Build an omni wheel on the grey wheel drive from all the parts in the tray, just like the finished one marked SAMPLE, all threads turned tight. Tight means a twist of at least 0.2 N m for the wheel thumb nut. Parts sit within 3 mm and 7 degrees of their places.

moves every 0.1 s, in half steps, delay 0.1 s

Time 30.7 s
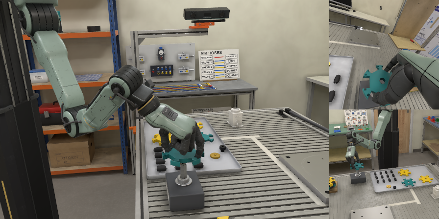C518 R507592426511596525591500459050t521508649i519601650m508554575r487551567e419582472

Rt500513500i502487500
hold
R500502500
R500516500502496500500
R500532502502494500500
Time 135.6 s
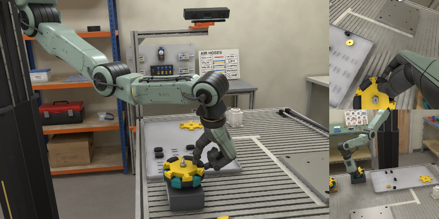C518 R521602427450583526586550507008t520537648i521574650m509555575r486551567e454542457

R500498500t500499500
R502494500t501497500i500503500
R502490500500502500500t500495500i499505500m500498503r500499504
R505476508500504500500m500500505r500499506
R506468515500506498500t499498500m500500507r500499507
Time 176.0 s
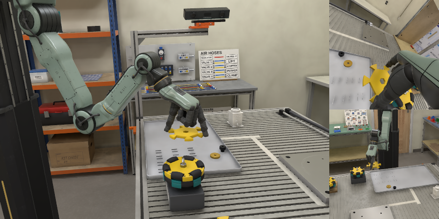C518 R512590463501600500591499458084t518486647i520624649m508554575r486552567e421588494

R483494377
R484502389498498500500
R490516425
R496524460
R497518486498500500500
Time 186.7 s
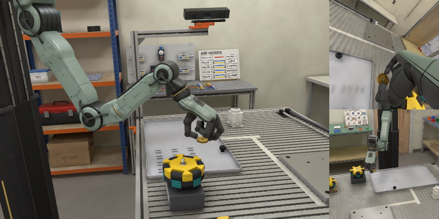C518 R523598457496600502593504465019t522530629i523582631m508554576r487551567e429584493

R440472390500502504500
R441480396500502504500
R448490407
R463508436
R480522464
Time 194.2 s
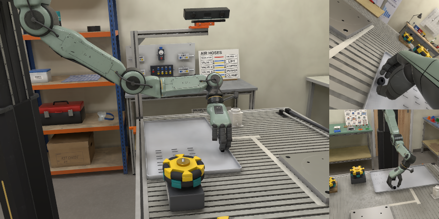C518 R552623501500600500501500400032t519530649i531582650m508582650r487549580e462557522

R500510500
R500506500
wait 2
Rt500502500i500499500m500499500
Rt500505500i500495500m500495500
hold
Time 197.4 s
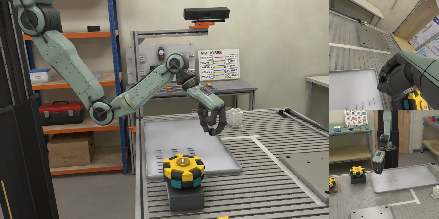C518 R534594472500600500585500447017t520538649i530573650m508574650r487552567e435582501

R458484428500436502500
R456484426502434500500
R454482422502432500500
R451482415500432502500
R446482407500430502500
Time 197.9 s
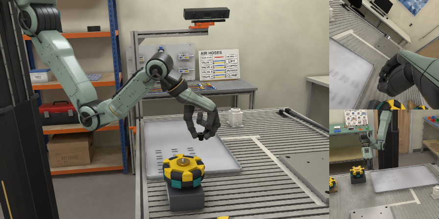C518 R523590454501600499600499502017t520538649i530573650m508574650r487552567e430581484

R444486405502434502500
R444490405502440502500
R453502420502454502500
R471518451500474502500
R486522479500488502500
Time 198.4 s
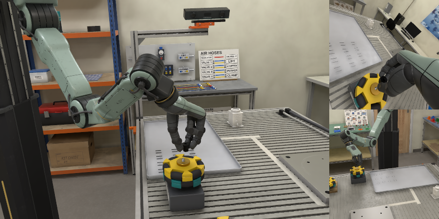C518 R507588428501600500581499559017t520538649i530573650m508574650r487552567e431569462

R495512494
R500502500
hold
hold
R500506500500500502500
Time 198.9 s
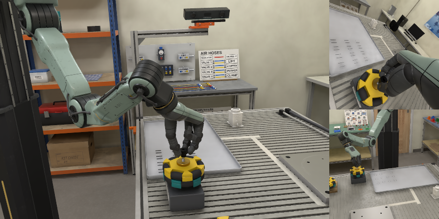C518 R506590426500600500579500561017t520538649i530573650m508574650r487552567e431568460

R500512500t499510497
R500512502502500502500
R500508500
hold
hold
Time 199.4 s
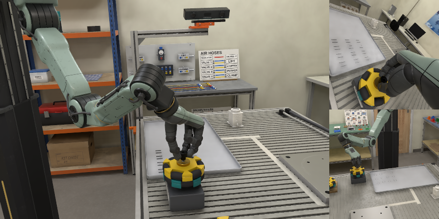C518 R506593426499600501579500561017t519538649i530573650m508574649r487552567e431568460

R500500500498512500500
R500500500498524500500
R500500500500542500500
R500502500500560500500
R500502500500572500500t501509498m500496499
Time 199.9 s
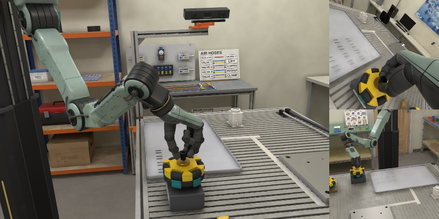C518 R506593427499600501589500545016t518538649i531573650m508574649r487552567e428572463

R500502500500582500500t502510497i499495498m500495499
R500502500500584500500
R500500502498582500500
R500500502498582500500m500495498
R500502500500582500500
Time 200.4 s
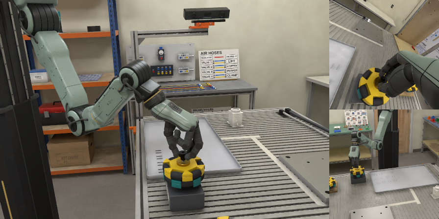C518 R506593427500600502593500464016t519538648i531573650m508574650r487552567e422583477

R500502500500580500500
R502500502498580502500
R502500502498582502500
R502502500500584502500
R502500500500586502500
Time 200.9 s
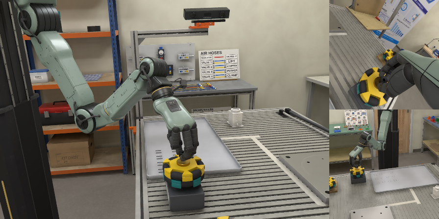C518 R506593427502600501539500408016t519538648i531573650m508574650r487552567e426584486

R502500500500588502500
R500500500498578502500
R500500502498544502500
hold
Rt501509498
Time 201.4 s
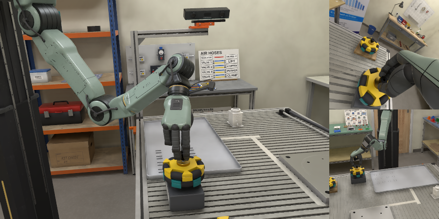C518 R507593427502600499479500402016t519538648i531573649m508574650r487552567e438577487

Rt501507498i500497499m500497499
Rt501504499i500498499m500498499
R500500500502496500500t500501500i500499500m500499500
R500500500502492500500t500499500i499500500m500500499
R500500500500492500500i499501500m500501500
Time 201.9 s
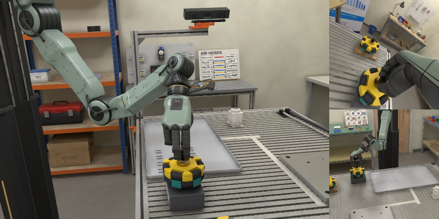C518 R507593427501600500481500402018t519537649i531574650m508575650r487552567e438577487

R500502500500488500500t500499500
R500500500500474500500i500501500m500501500
R498500500500456500500t500497500i500503500m500503500
R498500500500434500500m500503500
R498500500500420500500t500498500m500503500r500500501
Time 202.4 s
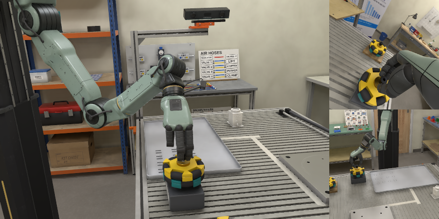C518 R507593427501600501509501400023t519535649i530576650m508577650r487552567e434580488

R498500500500416498500i500502500r500498506
R498500498500416498500r500497508
R498500498500416500500r500497508
R500498498500416500500t501500500r500499506
R500498498502418498500r500500504
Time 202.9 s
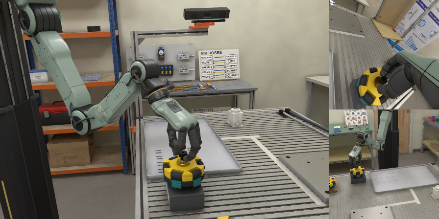C518 R506593427499600500573501432027t519533649i530579650m508579650r487549575e423584483

R498500498502418498500r500500503
R498500498502416500500
R500500498502414500500
R502498496502414500500
R500498498502414500500
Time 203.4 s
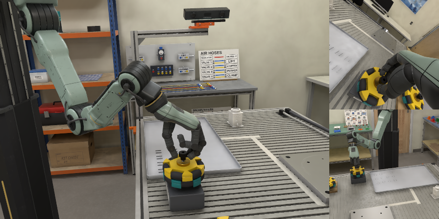C518 R506593427499600499600501506027t520533649i530579650m508579650r487548579e423579471

R500498498502414500500
R500498498502440500500
R500498500502476500500
hold
hold
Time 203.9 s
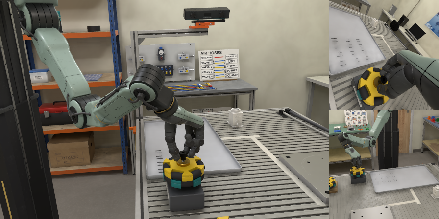C518 R506593426500600500579500562027t520533649i530579650m508579650r487548579e431569460

R500498500500502500500
R500500500500504500500t500504500i500497500m500496500
R500502500500506500500t500505500i500496500
R500500500500506500500m500495500
R500500500500508500500t500504500i500496500m500495500
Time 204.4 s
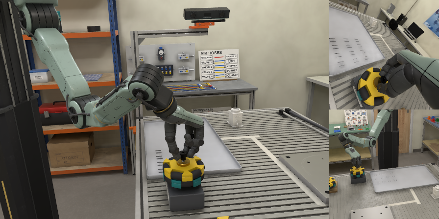C518 R506593426500600500581500559020t520537649i530576650m508576650r487548579e430570461

R500500502500516500500t500499500i500501500m500495500
R500500502500532500500t500506498i500498499m500498499r500500499
R498500500500550500500t502513496i499495498m500496497r500500497
R498500502500568500500t503520494i499492498m500494496r500500496
R500500504500580500500i499492498m500493497
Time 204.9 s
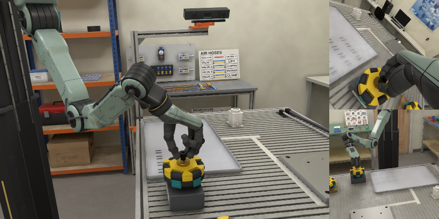C518 R506593426500600500593500537017t519538648i531575649m508574650r487548578e427574465

R500500504500584500500i499492498r500500497
R500500504498584500500t503517495r500500497
R502500504498584500500r500500497
R502500504498582500500r500501497
R502500504498582500500t504517495r500501497
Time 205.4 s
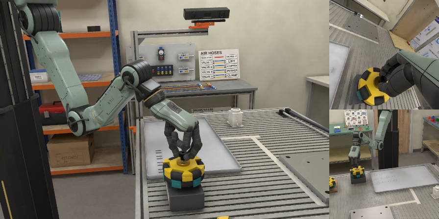C518 R506593427500600501588500453015t518539648i531574650m508573649r487548573e421584479

R502500502498584500500
R504500502500584502500i498492497r500501497
R504500502500584502500
R504500502498586502500
R504500502498586502500t504517495r500502499
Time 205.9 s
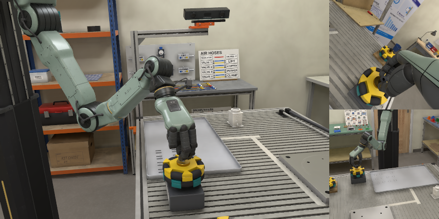C518 R506593427501600501535501406015t519539648i531574649m508573649r487550569e428583487

R504500500500586502500
R504498500500568502500
R504498500498532502500
hold
hold
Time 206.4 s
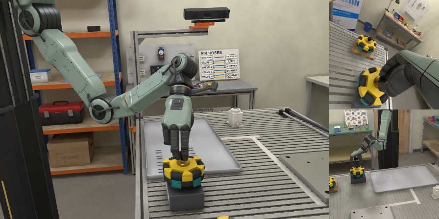C518 R506593427500600500472500404015t519539648i530574649m508573649r487552568e440575487

hold
R502498500500498500500t502509498i499496499m500496499
R502498500500494500500t499500500i500499500m500499500
R502500500500492500500t500499500i500501500m500501500
R502500500500488500500
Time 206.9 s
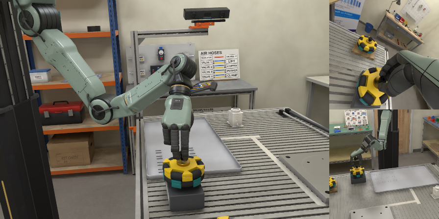C518 R506593427500600500474500403017t519539648i530575650m508574650r487552568e440576487

R502500500500476502500t500500499i500501500m500501500
R500500500500460502500t500499500i500501500m500501500
R498500500500440500500t500497500i500503500m500503500
R498500500502422498500i500502500m500503499
R498500498502416498500i500501500
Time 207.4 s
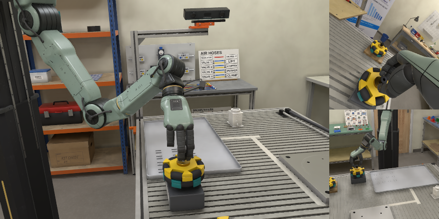C518 R507593427499600500514500401023t518535648i530578649m508577650r487552568e434580488

R498500498500416500500i500499500m500501500r500499502
R498500500500418500500t501499500i500500501r500498506
R498500500500418498500i500501500r500499506
R498500498502418498500i500501500r500499507
R498500498502418500500r500499506
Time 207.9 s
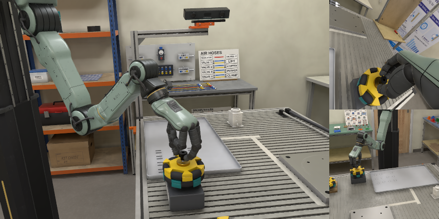C518 R506593427499600499581500441026t519534648i530578650m508579649r487550573e423585483

R500500496502418500500r500498505
R500500496502418500500
R500500498502416500500m500501500
R500500498502414500500r500500501
R500500498504414500500
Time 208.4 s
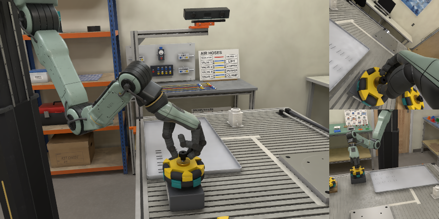C518 R506593427499600499600501509026t519534648i531579650m508579650r487548579e424579471

R500498498504418500500
R500498498502446500500
hold
hold
hold
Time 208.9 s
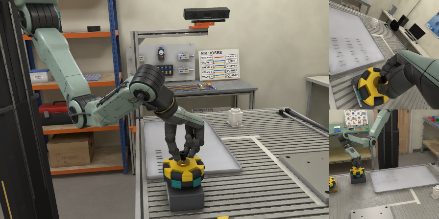C518 R506593426500600500579500562026t519534648i531579650m508580650r487548580e430569460

hold
hold
R500500500500502500500t500502500i500498500m500498500
R500500500500504500500t500504500i500496500m500496500
R500500500500504500500i500496500m500496500
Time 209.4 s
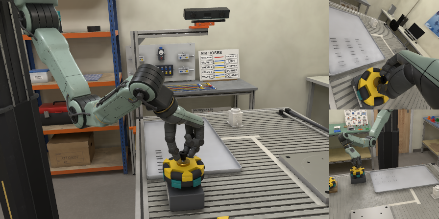C518 R506593426500600500579500561026t519534648i531578650m508579650r487548580e430569460

R498500500500506500500t500504500i500496500m500496500
R498500500500510500500t500499500i500501500m500496500
R500500500500514500500i500501500m500496500
R500500502500530500500t501504499i500497499m500499499r500500499
R500500502500550500500t501512497i499493498m500496498r500500497
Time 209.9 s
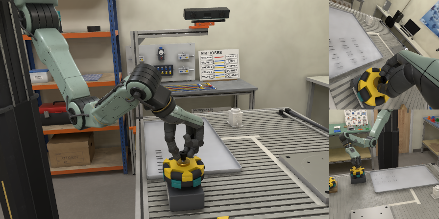C518 R506593426500600500586500551020t519536649i531576650m508574650r487548580e429571462

R498500502500568500500t502515496i499492498m500495497r500500496
R498500502500582500500t502516495i499492498m500493497
R500500502500584500500t503517495i499491498m499492497r500500496
R500500504498584500500
R500500502498584500500r500500497
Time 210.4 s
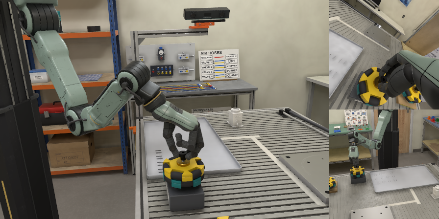C518 R506593426500600501600500491015t518539648i531573650m508574649r487548575e422581473

R500500502498582500500i498492497r500501497
R502500502498582502500
R502500502498582502500t504516495r500501497
R502500502498584500500
R502500502500584500500r500501497
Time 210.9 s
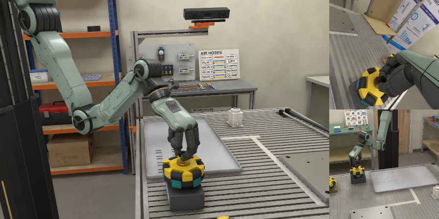C518 R506593427500600500556500417015t518539648i531573650m507573649r487550570e424584485

R502500502500586502500
R504500502500586504500
R504500502498586502500r500502499
R502500500498566502500
R502498500500532502500
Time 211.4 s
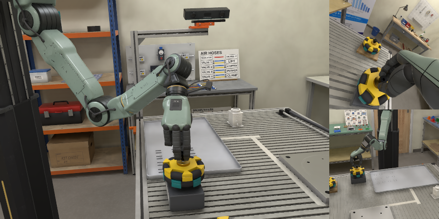C518 R506593427501600500480500402015t519539648i531574650m507573649r487551567e437578487

hold
hold
R502500500500496502500t502512497i499493498m500495498
R502500500500494502500t501504499i500498499m500498499
R500500500500492500500t500499500i500501500m500501500
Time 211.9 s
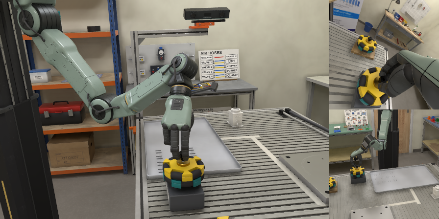C518 R506593427500600500473500404015t519539648i531573650m507573649r487552567e440575487

R500500500500488500500
R500500500500476500500i500501500m500501500
R500500500500460500500t500499500i500501500m500501500
R500500500500440500500t500498500i500503500m500503500
R498500500500422500500t500497500m500503500
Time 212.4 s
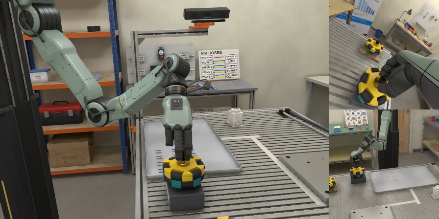C518 R507593427500600500499500400020t519536648i531576650m507575649r487552567e436578488

R498500500500416500500t500498500
R498500498502418498500m500502500r500498503
R498500498502418498500m501501500r500497507
R498500500500418498500t501499500i500501500m501501500r500497509
R498500500502418498500r500498508
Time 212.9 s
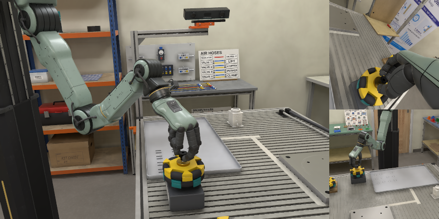C518 R506593427499600500565500424025t519534648i531578650m507578649r487550570e424584485

R498500498502418500500r500499505
R500500496502418500500r500500503
R500500498502418500500
R500500498502416500500r500500501
R500500498502414500500
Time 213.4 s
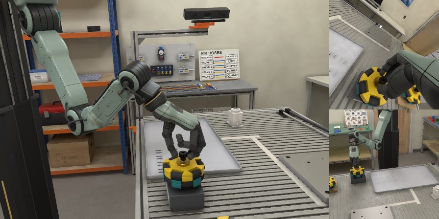C518 R506593427499600499600501501026t519533648i531579650m508579649r487548579e422581474

R500500498502414500500
R500500498502418500500
R500498498502448500500
R498498500502482502500
hold
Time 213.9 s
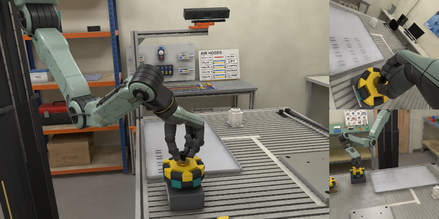C518 R506593426501600499579500561026t519533648i531579650m508579649r487548579e430570461

hold
hold
hold
R502500500500502500500t500502500i500498500m500498500
R500500500500504500500t500504500i500496500m500496500
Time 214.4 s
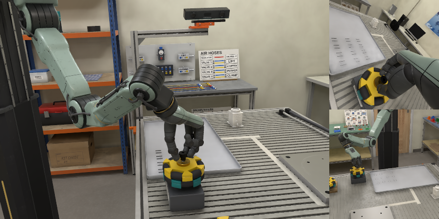C518 R506593426500600500579500561026t519533648i531579650m508579649r487548579e430569460

R500500500500506500500i500496500
R500500500500506500500t500503500i500496500m500496500
R500500502500508500500t500503500i500496500m500496500
R498500500500514500500t500499500i499500500m500501500
R498500500500532500500t501507498i499498499m500498499r500500499
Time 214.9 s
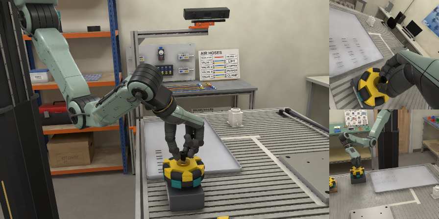C518 R506593426500600500582500557019t519537648i531574650m508574650r487548579e430570461

R498500500500550500500t502514496i499494498m500494497r500500496
R500500502500568500500t502516496i499492498m500492497
R500500502500580500500t502516495i499491497r500500496
R500500502500584500500m499493497r500500497
R500500502498584500500t502517495i498490497m499491497r500500497
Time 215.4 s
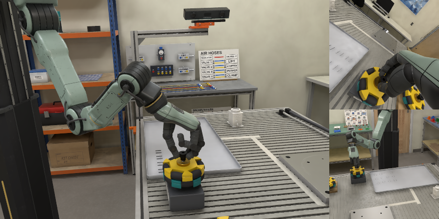C518 R506593426500600501600500499016t519539648i531574650m508574649r487548575e423579471

R500500502498582500500r500501497
R502500502498582500500r500501497
R502500502498582500500
R502500502498582500500t503517495r500501497
R502500502500584502500
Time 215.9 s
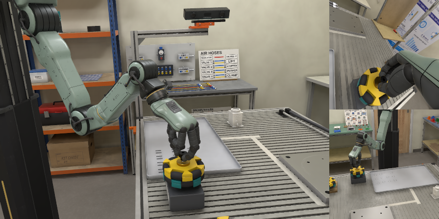C518 R506593427501600501569500428015t519539648i531573650m508573650r487549570e422585483

R502500500500584502500
R502500500498586502500r500502499
R502500502498586502500
R502500502500586502500
R502500500500566504500
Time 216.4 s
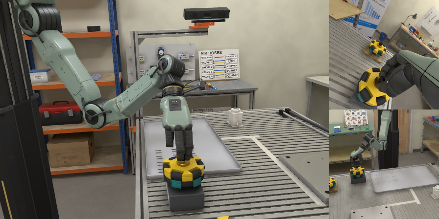C518 R507593427501600500494500400015t519539648i531573650m508573650r487552568e434580488

R500500500500532504500
hold
Rt503514496i499493498m500493497
Rt502512497i499494498m500495498r500500499
R500500500500498500500t501506499i499497499m500497499
